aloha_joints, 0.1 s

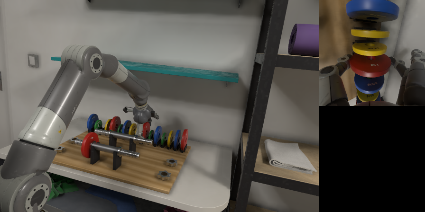R joints -1 32 -3 84 -3 42 -21, 801 -2 77, 47 4 -88, 88 7 47, 102, tips 0 -67 176, 30 112 167, 0 58 178, -30 113 167. Torso joints 602. Base. Camera -299 -486 522, 91 34 -24, 37 -92 9
[-0.020, 0.559, -0.057, 1.461, -0.060, 0.735, -0.372, 0.67, 0.000, -0.067, 0.176, 0.030, 0.112, 0.167, 0.000, 0.058, 0.178, -0.030, 0.113, 0.167, 0.602, 0.000, 0.000, 0.000]

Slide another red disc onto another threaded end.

[-0.013, 0.498, -0.047, 1.518, -0.031, 0.653, -0.360, 0.57, 0.000, -0.030, 0.174, 0.030, 0.105, 0.172, 0.000, 0.004, 0.165, -0.030, 0.105, 0.172, 0.602, 0.000, 0.000, 0.000]
